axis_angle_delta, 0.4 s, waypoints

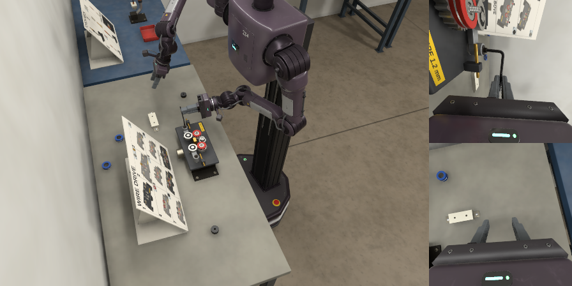R 402 -354 120, 43 -11 -90, -25 -97 0, 51. L 355 -97 128, 97 -24 -9, 9 -2 100, 5. Base. Camera 730 930 1224, -29 -56 -77, -89 46 0

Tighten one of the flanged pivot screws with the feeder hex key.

right position: 0.0 0.0 0.0
left position: 0.0 0.0 -0.3; rotation: -0.82 0.56 0.15 0.4; gripper: 0.0
base: 0.0 0.0 0.0
